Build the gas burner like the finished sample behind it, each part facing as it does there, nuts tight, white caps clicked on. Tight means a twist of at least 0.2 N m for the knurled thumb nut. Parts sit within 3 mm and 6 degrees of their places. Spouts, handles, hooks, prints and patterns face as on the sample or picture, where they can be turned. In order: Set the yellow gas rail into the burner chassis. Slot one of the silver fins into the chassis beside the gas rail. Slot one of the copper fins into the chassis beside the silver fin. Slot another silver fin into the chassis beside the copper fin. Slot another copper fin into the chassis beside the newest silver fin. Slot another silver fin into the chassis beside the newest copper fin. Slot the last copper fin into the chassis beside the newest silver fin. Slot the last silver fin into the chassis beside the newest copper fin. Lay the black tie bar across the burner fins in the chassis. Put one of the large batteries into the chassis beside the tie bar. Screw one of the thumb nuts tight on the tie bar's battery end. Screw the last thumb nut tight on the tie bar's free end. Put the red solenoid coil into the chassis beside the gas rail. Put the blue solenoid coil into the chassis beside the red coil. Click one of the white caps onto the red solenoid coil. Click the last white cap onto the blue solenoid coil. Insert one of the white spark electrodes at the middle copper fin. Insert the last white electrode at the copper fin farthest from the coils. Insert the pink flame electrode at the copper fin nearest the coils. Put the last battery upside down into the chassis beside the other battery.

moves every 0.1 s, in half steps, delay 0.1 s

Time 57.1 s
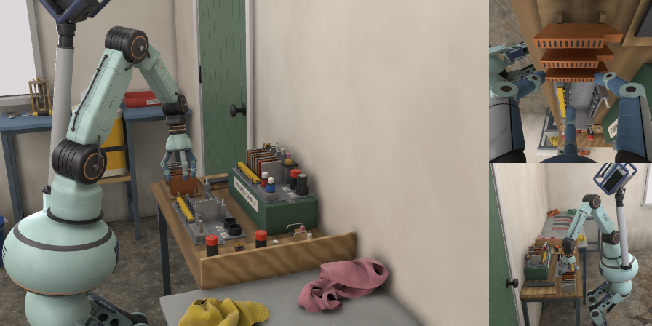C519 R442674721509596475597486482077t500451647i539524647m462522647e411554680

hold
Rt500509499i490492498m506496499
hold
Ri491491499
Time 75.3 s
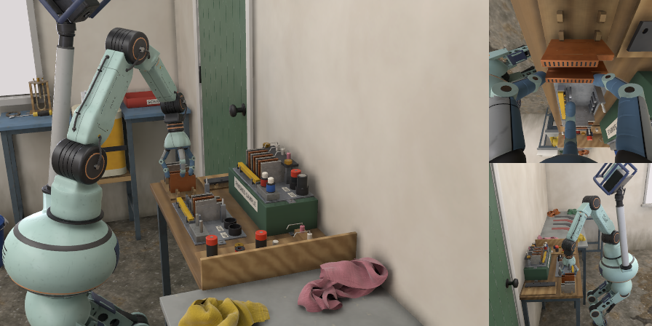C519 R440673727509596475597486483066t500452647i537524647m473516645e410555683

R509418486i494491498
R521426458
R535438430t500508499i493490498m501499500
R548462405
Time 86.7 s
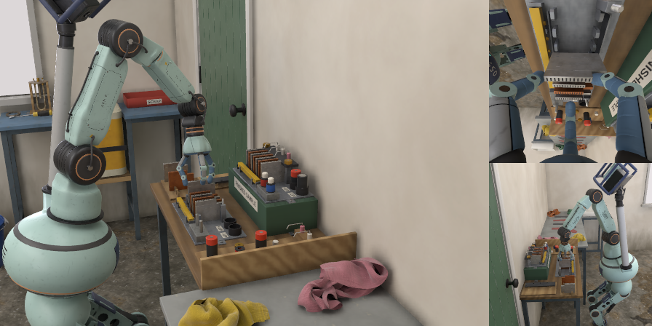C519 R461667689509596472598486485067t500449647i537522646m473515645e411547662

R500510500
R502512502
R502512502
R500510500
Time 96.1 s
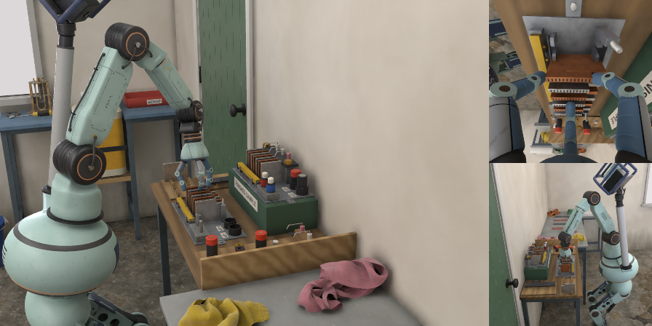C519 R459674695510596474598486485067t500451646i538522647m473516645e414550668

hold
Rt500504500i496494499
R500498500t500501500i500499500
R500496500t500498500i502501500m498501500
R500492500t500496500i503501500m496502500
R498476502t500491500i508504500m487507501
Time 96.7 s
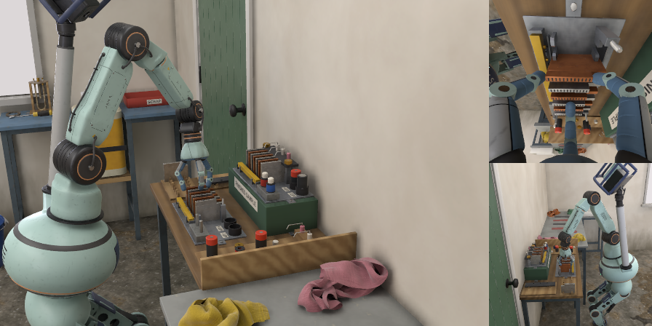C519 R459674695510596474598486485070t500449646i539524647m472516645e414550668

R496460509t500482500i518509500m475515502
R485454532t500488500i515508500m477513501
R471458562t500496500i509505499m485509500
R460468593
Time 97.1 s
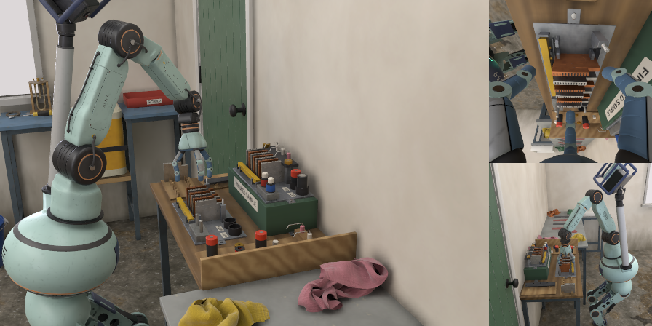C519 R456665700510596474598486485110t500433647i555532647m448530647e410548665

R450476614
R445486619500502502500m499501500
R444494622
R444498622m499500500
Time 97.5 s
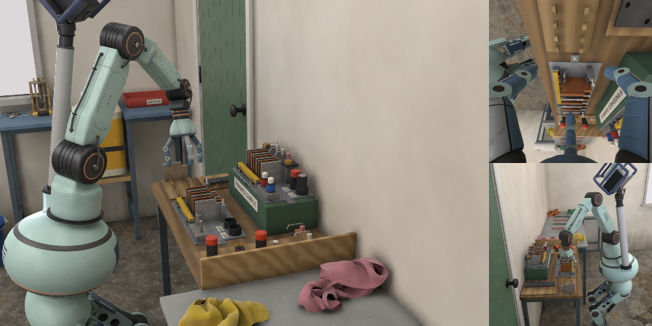C519 R445661725510596474598486485113t500435647i556532646m445532647e409551675

R445504619500502502500
R451512608
R459520591
R473530562
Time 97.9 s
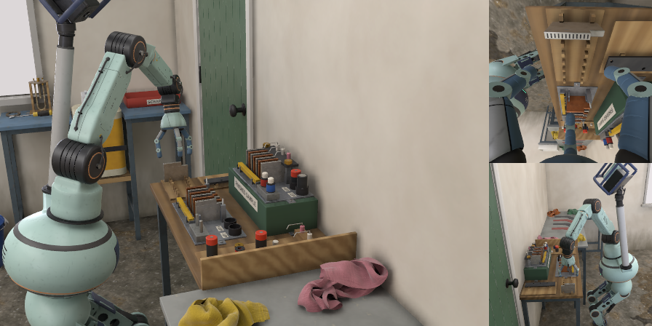C519 R434662749509596473598487484113t500435647i556532646m444532647e408559691

R484534537
R493526516
R499514504502500500500
R500506500
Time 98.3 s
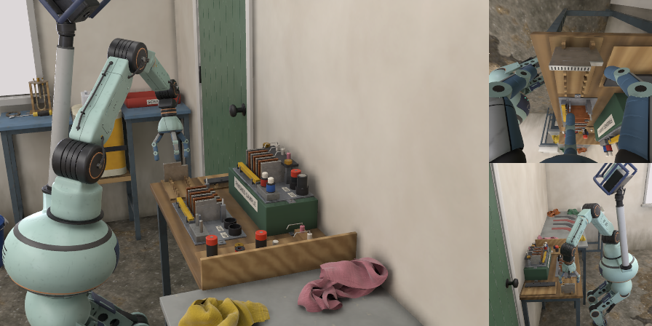C519 R430668757509596473598487484113t500435647i556532646m444532647e407565700

hold
hold
R502510498502502500500t500506500i494497500m505498500
R500520498502504500500t500512500i489494500m510495500
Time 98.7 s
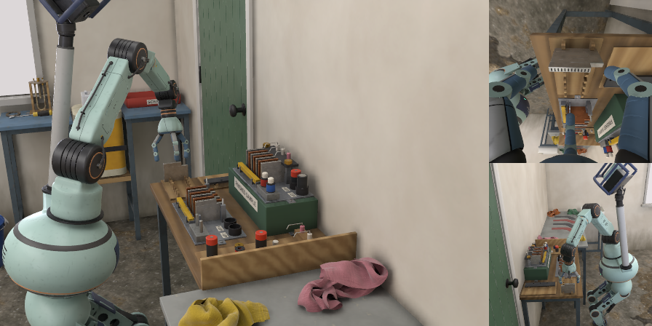C519 R430668757509596474598487483113t500435647i556532646m445532647e407565700

R500524498500504502500t500511500i489494500m510494500
R500522500t500507500i489493500m510494500
R500516500502502500500t500504500i490494500m510494500
R500510500t500504500i496497500m504498500
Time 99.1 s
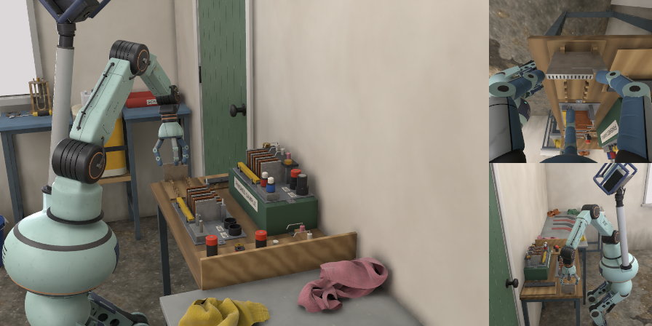C519 R430673756507596474597487481085t500448647i543525646m456525647e408567701

Rt500506500i496498500m504497500
Rt500499500i499499500m501499500
Rt500502499i494496499m506497499
Rt500505499i491494498m509495498
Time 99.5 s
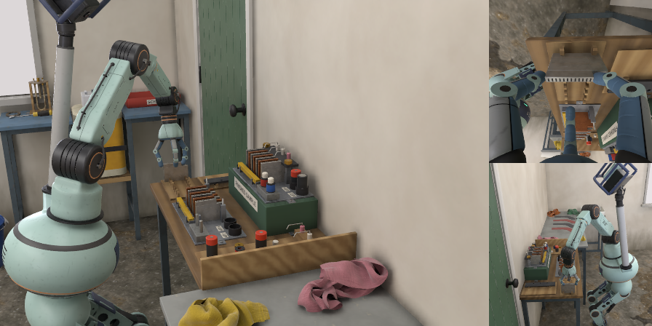C519 R430674757508597475597487481078t500449647i540523646m461522647e408567701

Ri491494499
Rt500509500i491493499m507496499
Ri491492499
hold
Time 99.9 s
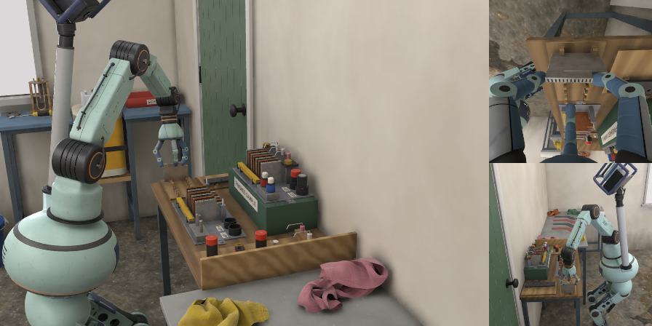C519 R430674757508597475597487481069t500451647i537523646m470517645e408567701

R500498500t500508499
R500482500
R500462500
R501442496500500500500
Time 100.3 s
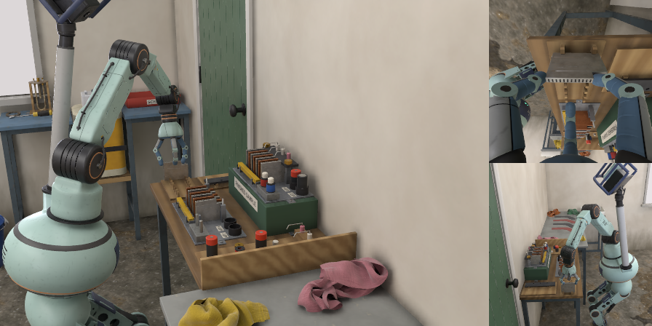C519 R430672756508597475597487481067t500452647i537524647m472516645e408567701

R506432488i492489498
R519434465
R530440436
R541448413
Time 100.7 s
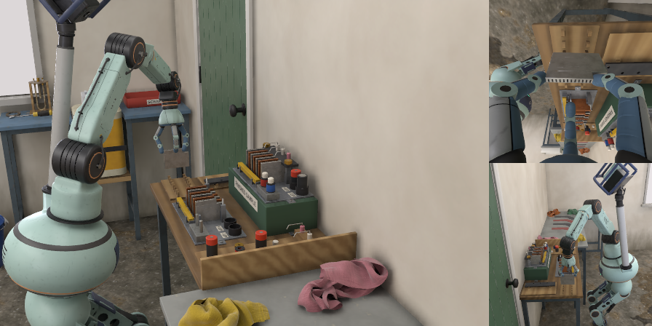C519 R433658751508597475597487481067t500451647i537524647m472516645e407560693

R547456401498500498500
R552462394
R551468392
R551480392
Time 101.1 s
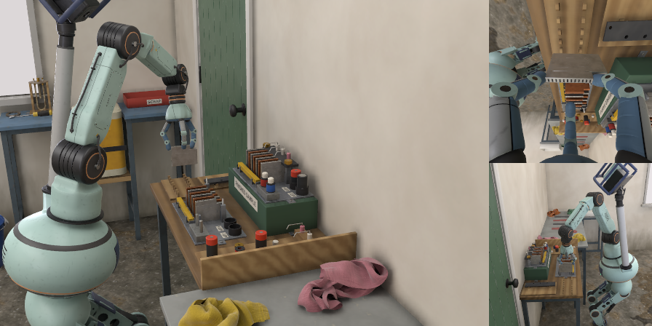C519 R443649729508596475597487481067t500451647i537524647m472516645e406550676

R550492394498498498500i493488498
R544510408
R537530422
R528552442
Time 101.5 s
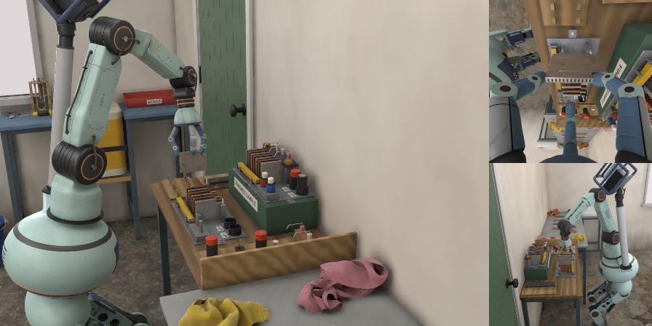C519 R454649707509596475597486482067t500451647i537523647m472516645e405545663

R517564465
R508558482
R505546493
R502530498
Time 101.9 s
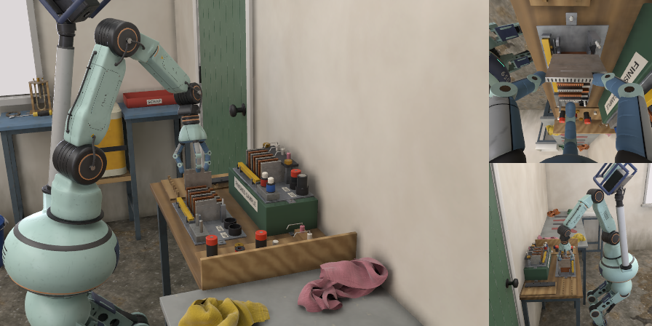C519 R457661700509596474597486482067t500451647i537523647m472516645e408547664

R500514500
hold
R500500500
hold
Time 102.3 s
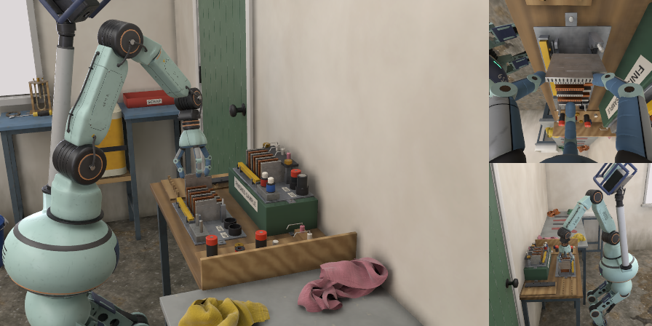C519 R457664700509596474597486482067t500451647i537523647m472516645e410548665

hold
R498502500
R497506503500498500500
R497508505500496500500
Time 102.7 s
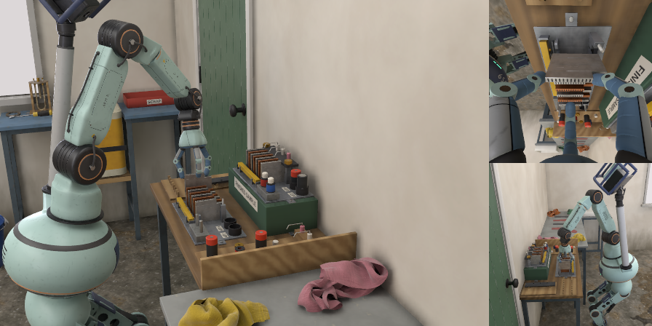C519 R457665700509596474597486482067t500451647i537523647m472516645e410548665

R497508505
R498510502
R500510500
R500510500
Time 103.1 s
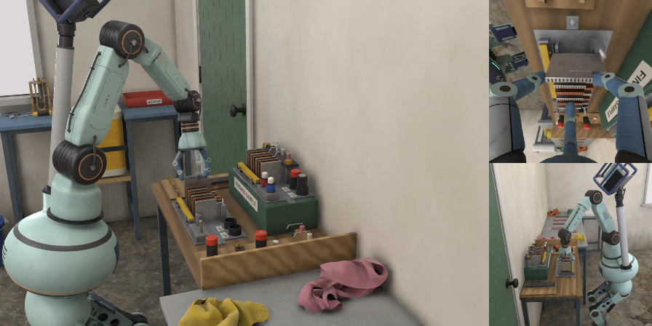C519 R457667701510596474598486484067t500451647i537523647m472516645e411549667

R500510500
R502512500
R502512500
R500510502
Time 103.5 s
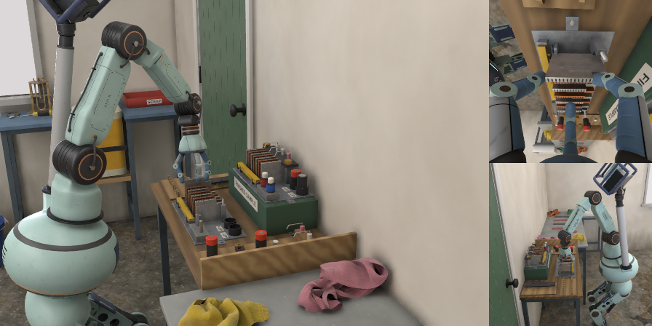C519 R457670701510596474598486484067t500451647i537523647m472516645e412549668

R500510500
R500510500
R500510500
R500510500i494489498
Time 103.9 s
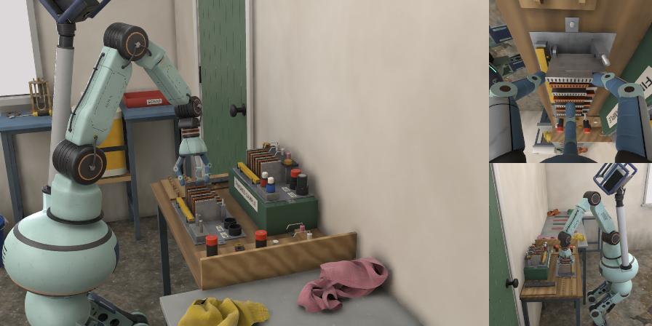C519 R457672701510596474598486484067t500451647i537523647m472516645e413550669

R500510500
R500510498
R498508498
R498504500
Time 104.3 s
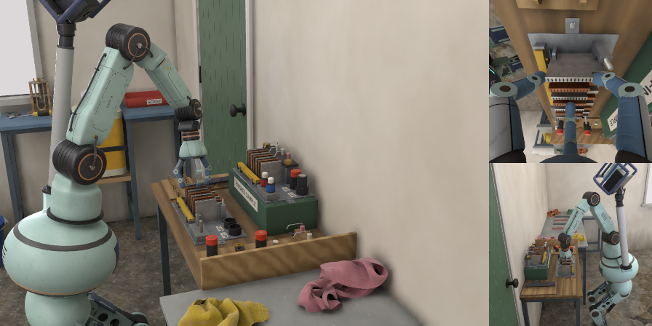C519 R457674701510596474598486483068t500451647i538522647m472516645e414551670

hold
hold
Rt500507499i493492498
Rt500503500i497496500
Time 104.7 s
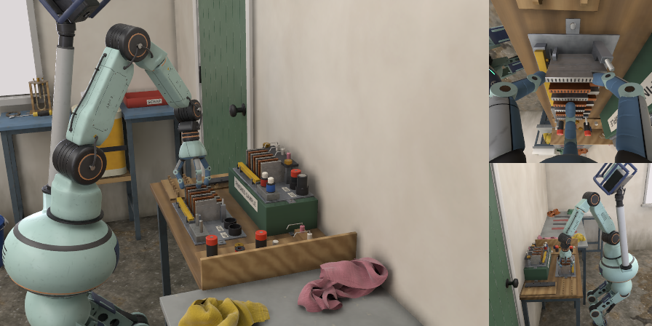C519 R457675701510596474598486483068t500451647i538523647m472516645e414551670

R502496500t500499500i501500500
R500494500t500497500i503501500m498501500
R500490500t500496500i504502500m496503500
R500486500t500493500i507503500m485509501
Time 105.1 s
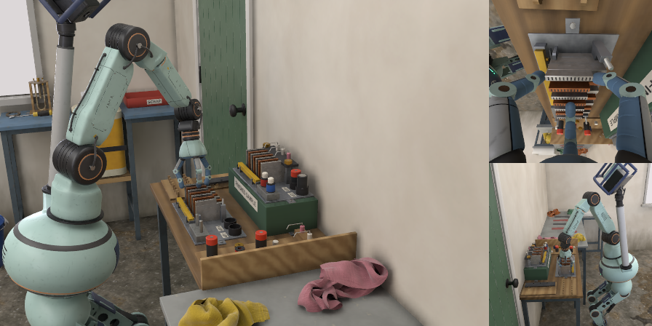C519 R457674701510596474598486484072t500448647i540524647m471517645e414551670

R500484500t500496500m485509501
R500484500t500501500
R500490500m494503501
Rt500503500
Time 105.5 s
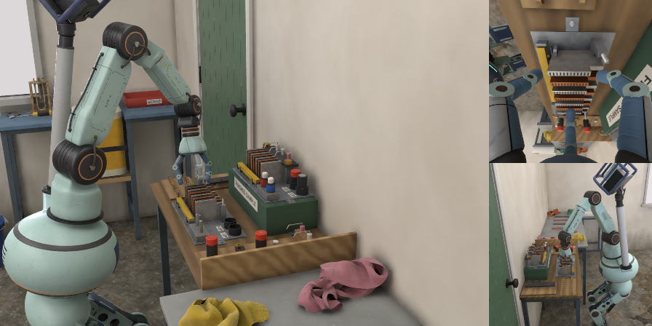C519 R457670701510596474598486484089t500445647i546527647m456526646e412550668

hold
hold
hold
hold
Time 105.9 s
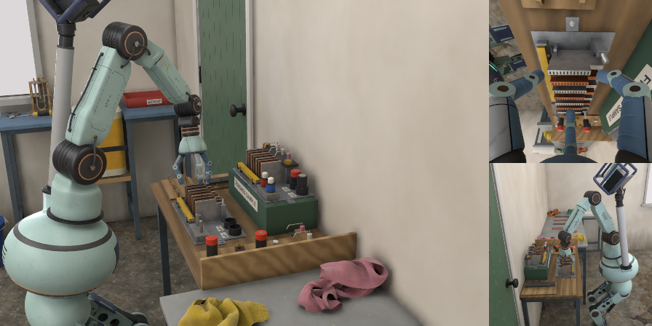C519 R457670701510596474598486484090t500447647i546527647m454526647e412550668

hold
hold
hold
R504484509502504500500t500505500i496498500m504498500
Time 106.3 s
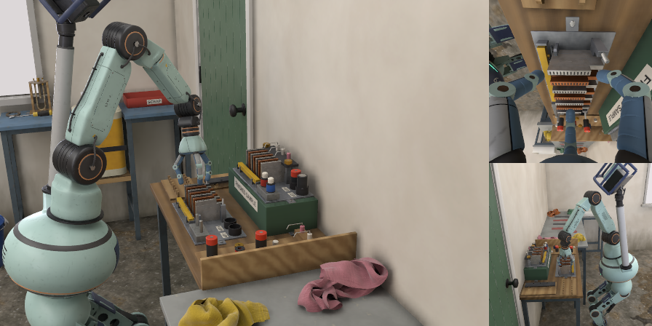C519 R457670701510596474598486484090t500447647i546527647m454526647e412550668

R511468522503510497500
R526466549509526496500t500501500i500499500m500500499
R543474578513542495500t500504500i495497500m505497500
R554488600517554494500t500501500i499500500m501500500
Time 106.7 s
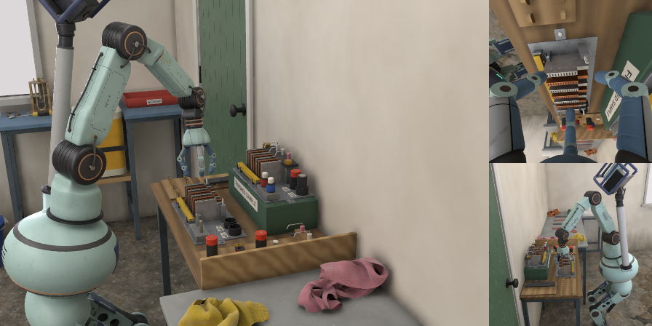C519 R461664709508597478594485469084t500451647i544525647m457525647e412550669

R558502610519560494500t500504500i495497500m505497500
R560512611519562496500t500499500i500500499m499500500
R558520612520562497500t500499500i501500500m499500500
R557532606518560500500
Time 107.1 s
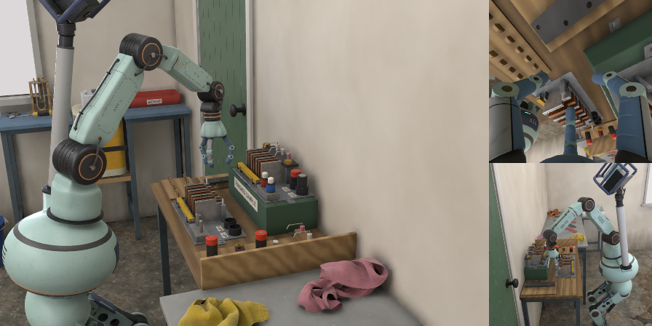C519 R473665733503599488570489429077t500453647i540523646m460523647e421559680

R551544597516554500500
R540558575512542499500
R529568555510530500500
R517562531508518500500
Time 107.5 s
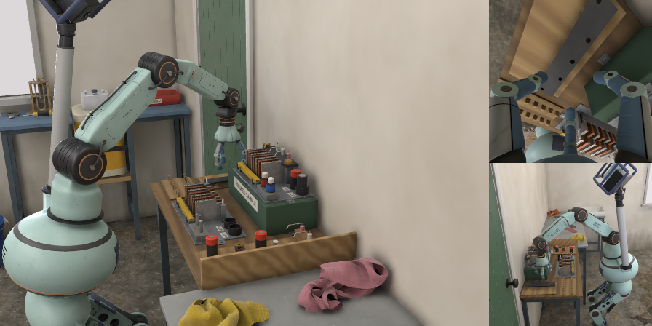C519 R483675752500600497539498408080t500452647i542524647m459524647e431575693

R507550513
R503532503502502500500
R500516500
R500506500
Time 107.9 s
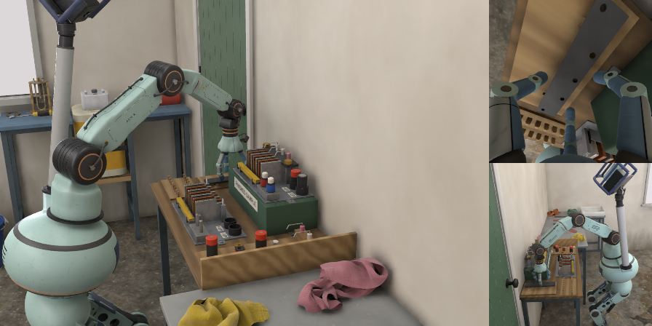C519 R485685755499600500534500406080t500452647i542524647m459524647e435583697

hold
hold
hold
R500508498500500498500
R499516496502500498500
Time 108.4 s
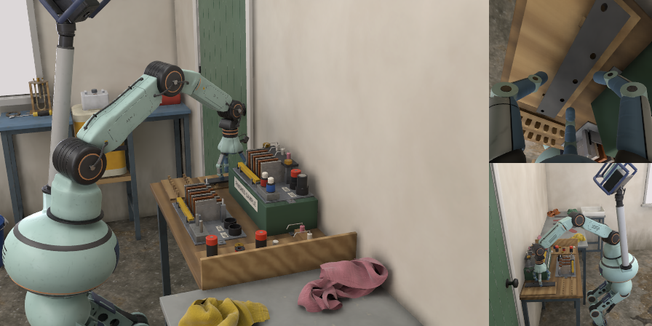C519 R485685755499600500534500406080t500452647i542524647m459524647e435583697

R498520498502500498500
R498520498
R500516500
R500510500
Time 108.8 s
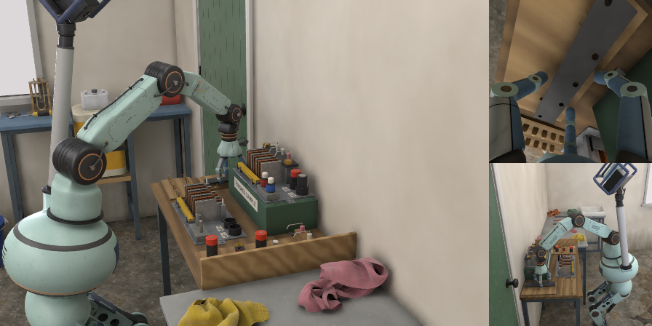C519 R484689755501600500534500406080t500452647i542524647m459524647e435584697

hold
hold
hold
Rt500512500i490494500m510494500
hold
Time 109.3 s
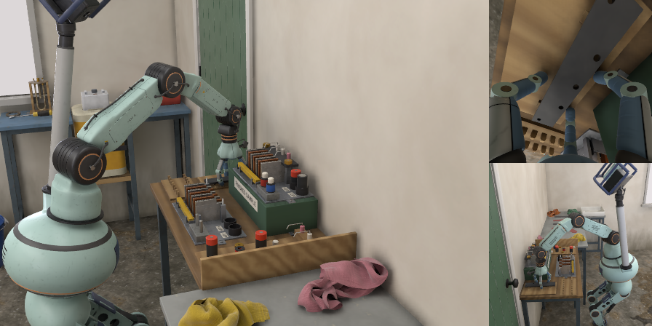C519 R484690755501600500534500406080t500452647i542524647m459524647e435584697

Rt500512500i489494500m511494500
Rt500501499i499500499m501500499
Rt500505498i495496498m505496498
Rt500511497i489492496m511492496
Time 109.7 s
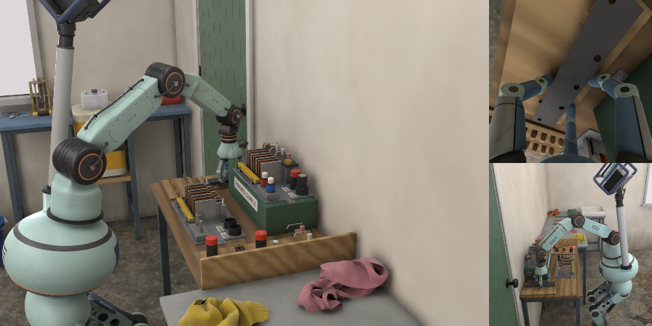C519 R484690755501600500534500406060t500461647i533520647m468520647e435584697

Rt500514496i486490495m514490495
Ri489491496m511491496
Rt500517496i491490497m509489497
Ri493489498m507489498
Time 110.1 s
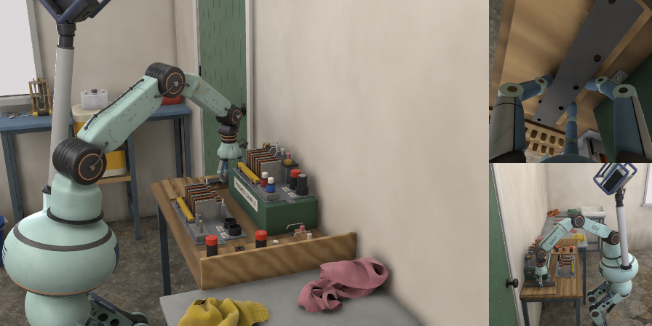C519 R484690755501600500534500406051t500462646i526518645m474518645e435584697

Rt500516496i494489497m506488497
hold
Ri495488497m505487497
R500488500
R500468500
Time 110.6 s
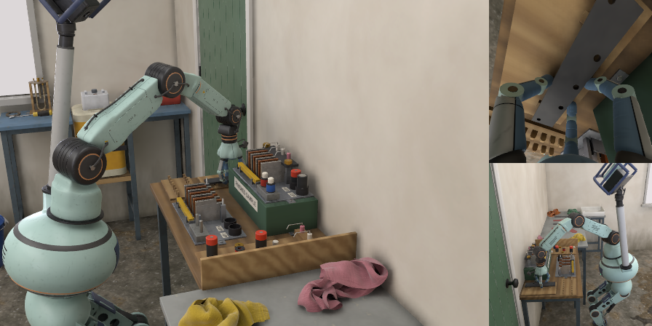C519 R484690755501600500534500406051t500462647i526518645m474517645e435584697

R502438498500498500500i496488497m505488497
R501408494500496500500
R499392488500492500500i497488497m504488497
R500392482500486500500
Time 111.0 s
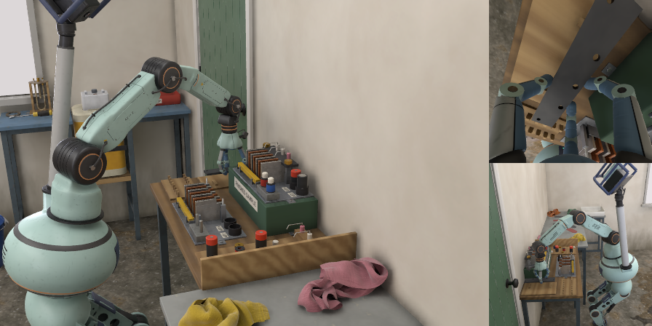C519 R485678754501600500535500406051t500461647i526517645m474517645e433578694

R500400473500480500500i489492496m511492496
R500408463500474500500
R499422451500466500500
R499436441500458500500i493492497m508489496
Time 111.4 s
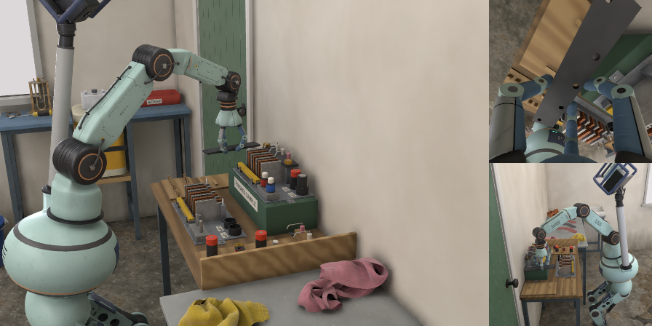C519 R484655748501600501549500413048t500462647i523517645m477518645e428567686

R498450427498448500500i495491497m505489497
R496466413498438500500
R496484402500432502500
R497500396500428502500i495490497
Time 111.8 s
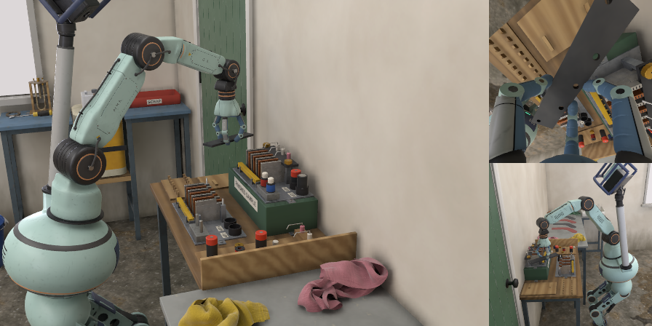C519 R484645732501600501579500438047t500462647i522517645m478518645e422557675

R497514396498426500500i496489497m505488497
R497524398498426500500
R496536402498430500500
R497546415500440500500
